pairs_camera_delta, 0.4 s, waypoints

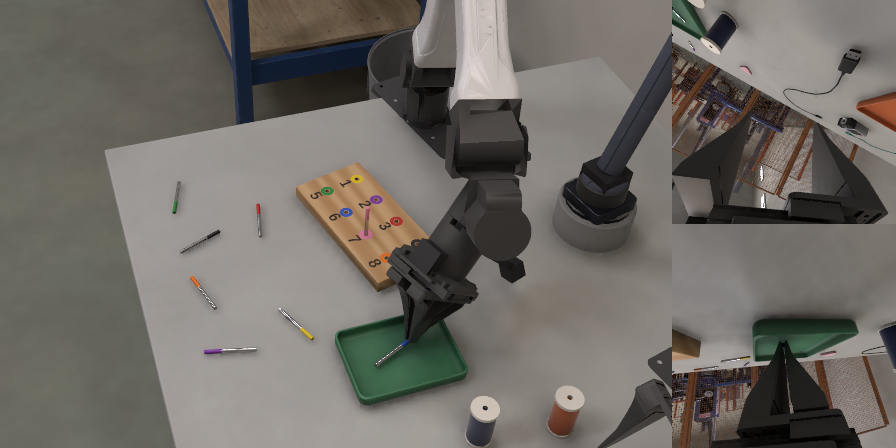R 91 125 1061, -53 82 23, 64 57 -52, 4. L 264 232 822, -80 50 32, 37 84 -39, 75. Camera 858, 2 -71 -71

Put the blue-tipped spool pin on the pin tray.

R: position x=+1 y=+1 z=+1 rotation rx=-0.1 ry=+0.1 rz=-0.3 grip=+11
